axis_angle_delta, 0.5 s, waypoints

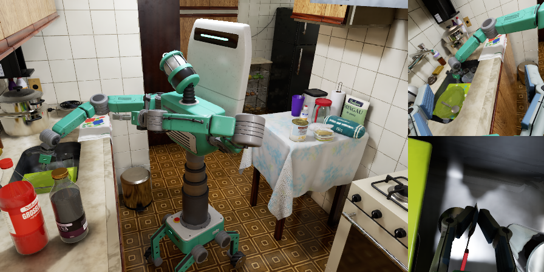R 712 -416 798, 35 -12 -93, -34 -94 0, 7. L 384 47 1205, 9 -97 -23, -98 -4 -21, 116. Base. Camera 829 1119 1675, -56 -70 -45, -79 61 2

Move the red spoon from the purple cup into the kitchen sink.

right position: 1.0 -0.3 -3.3; rotation: -0.33 -0.94 0.01 4.1; gripper: 0.0
left position: 0.0 0.0 0.0
base: 0.0 0.0 0.0
